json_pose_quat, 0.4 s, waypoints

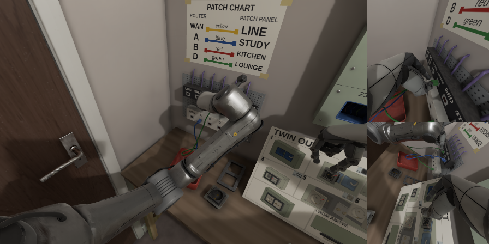R 535 -248 1069, 0 -10 -99, 59 80 -8, 11, tips 15 31 134, 16 70 136, 7 47 80, -11 43 71. L 722 97 1084, 72 -17 -68, -24 -97 0, 0, tips 17 -42 131, 16 -67 136, 7 -47 80, -11 -44 71. Base. Head 19 37. Camera 133 27 1430, 76 26 -60, 32 -95 0
{"right": {"position": [0.535, -0.248, 1.069], "rotation": [0.018, 0.310, 0.949, -0.048], "gripper": 0.011, "thumb": [0.015, 0.031, 0.134], "index": [0.016, 0.070, 0.136], "middle": [0.007, 0.047, 0.080], "ring": [-0.011, 0.043, 0.071]}, "left": {"position": [0.722, 0.097, 1.084], "rotation": [0.047, 0.908, -0.111, 0.400], "gripper": 0.000, "thumb": [0.017, -0.042, 0.131], "index": [0.016, -0.067, 0.136], "middle": [0.007, -0.047, 0.080], "ring": [-0.011, -0.044, 0.071]}, "base": [0.000, 0.000, 0.000], "head": [0.331, 0.642]}

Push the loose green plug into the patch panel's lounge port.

{"right": {"position": [0.538, -0.248, 1.068], "rotation": [0.017, 0.310, 0.949, -0.048], "middle": [0.007, 0.047, 0.079]}, "left": {"position": [0.730, 0.094, 1.079], "rotation": [0.047, 0.909, -0.112, 0.399], "gripper": 0.020, "thumb": [0.014, -0.022, 0.136], "index": [0.016, -0.071, 0.136]}, "base": [0.000, 0.000, -0.001]}
